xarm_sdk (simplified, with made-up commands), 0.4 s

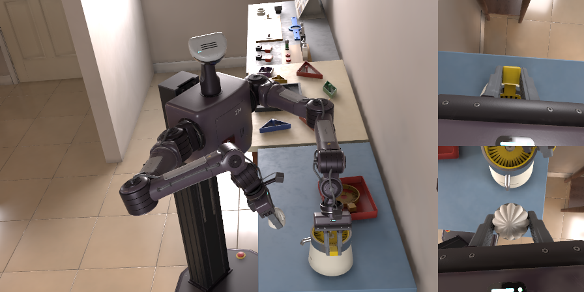R 440 -177 219, 29 31 -91, 72 -69 0, 53. L 616 -127 134, 24 -33 -91, -81 -59 0, 25. Base. Camera 1225 -1192 1348, -59 60 -54, 76 64 -11
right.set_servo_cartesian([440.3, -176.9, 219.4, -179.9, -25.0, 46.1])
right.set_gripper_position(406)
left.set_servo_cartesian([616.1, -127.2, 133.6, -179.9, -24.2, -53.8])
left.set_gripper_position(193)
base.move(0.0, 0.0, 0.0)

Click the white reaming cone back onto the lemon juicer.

right.set_servo_cartesian([440.2, -177.1, 219.5, -179.9, -25.0, 46.1])
right.set_gripper_position(329)
left.set_servo_cartesian([615.7, -127.9, 133.7, -179.9, -24.3, -53.8])
left.set_gripper_position(386)
